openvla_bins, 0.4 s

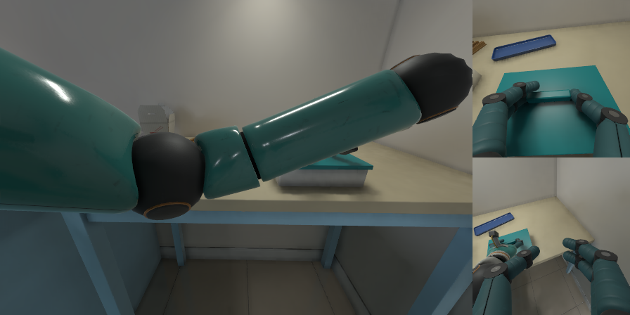R 341 -132 137, 29 26 92, 93 13 -33, 36, tips 0 -27 145, 12 26 147, -12 26 146. L 203 -23 412, -1 23 97, 99 15 -3, 55, tips 0 37 145, 12 -26 145, -12 -44 146. Base. Head 32 20. Camera 196, 0 -94 -35

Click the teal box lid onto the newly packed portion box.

128 128 128 128 128 128 73 128 128 128 128 128 128 128 128 128 128 134 131 128 127 127 80 128 127 128 128 128 128 128 126 129 128 128 128 128 128
